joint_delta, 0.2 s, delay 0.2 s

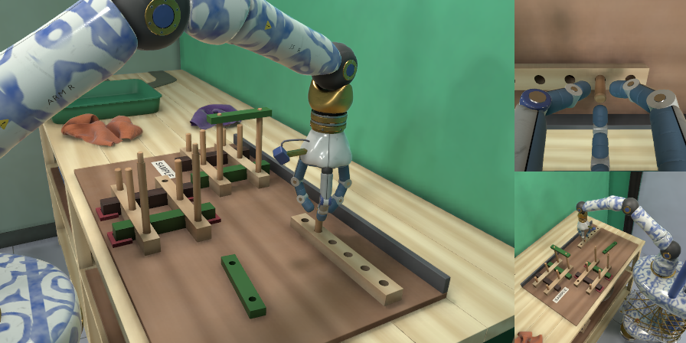R joints 1 51 12 63 -10 66 -50, 651 57 81, 0 0 -100, 50 87 0, 25, tips 0 -21 147, 18 10 147, -18 10 147. Torso joints 488. Base. Camera 195 -541 472, 44 81 -40, 88 -47 2

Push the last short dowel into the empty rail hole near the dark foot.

R501506499506499488500499t500501500i499500500m501499500 B500500500
